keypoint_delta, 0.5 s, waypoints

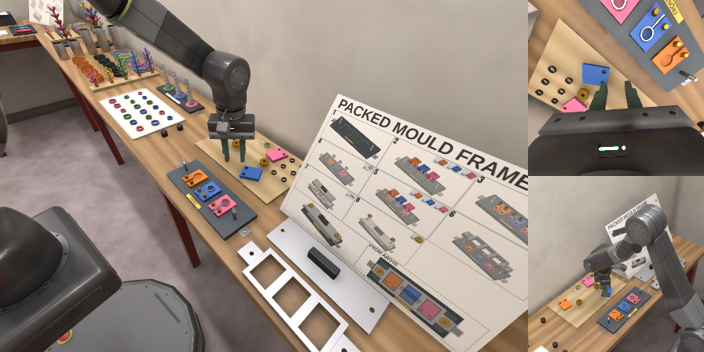R -72 416 505, 0 100 -1, -100 0 0, 31. Camera 482, 1 69 72, 100 -2 0

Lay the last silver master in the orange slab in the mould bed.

R571502594492499530508499475
